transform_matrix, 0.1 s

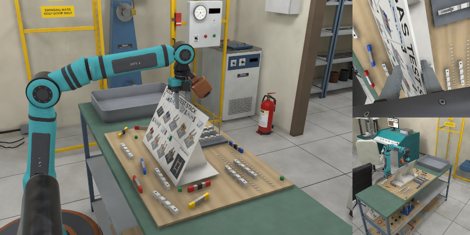R 570 370 263, 0 0 -100, 68 73 0, 34. Base. Camera 1065 -829 758, -37 84 -39, 92 40 1
matrix: -0.730 0.684 0.001 0.570 0.684 0.730 -0.001 0.370 -0.002 0.000 -1.000 0.263; gripper: 0.034
base: 0.000 0.000 0.000

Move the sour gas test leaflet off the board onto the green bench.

matrix: -0.730 0.684 0.001 0.542 0.684 0.730 -0.002 0.341 -0.002 -0.001 -1.000 0.279
